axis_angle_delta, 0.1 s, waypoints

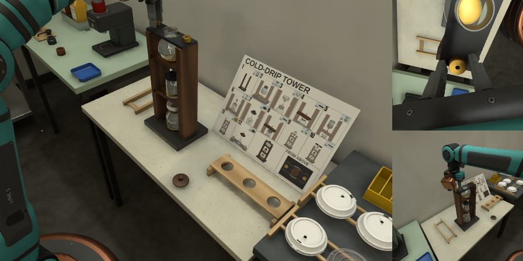R 725 -15 400, 0 0 -100, -98 -19 0, 34. Base. Camera -48 -600 804, 65 37 -67, 50 -87 0

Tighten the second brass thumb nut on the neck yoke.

position: 0.0 0.1 0.1; rotation: 0.00 0.01 1.00 56.5
base: 0.0 0.1 0.0
